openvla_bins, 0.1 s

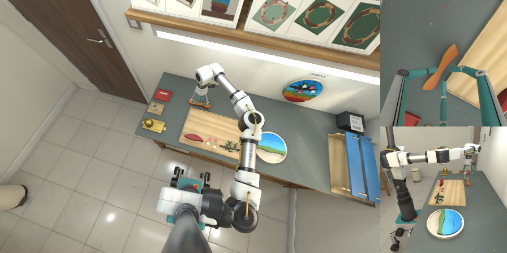R 74 -178 1019, 0 37 93, -25 90 -36, 39, tips 0 -26 199, 22 13 200, -22 13 199. Base. Camera 945, 0 -36 -93

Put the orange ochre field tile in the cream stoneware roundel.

128 128 129 129 128 128 57 128 128 128 128 128 128 128 128 128 128 128 128
